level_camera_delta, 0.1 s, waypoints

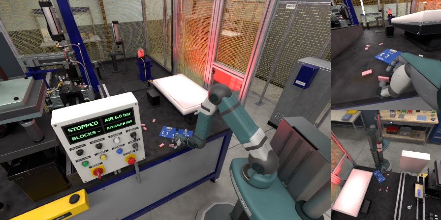R 33 855 779, -70 71 -2, -2 0 100, 18, tips 17 23 107, 17 70 108, 7 44 74. Base. Camera 871, -1 58 81, 100 1 0

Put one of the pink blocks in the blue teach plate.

R499515502501499499493t500505499i501493498m500500499 B500500500
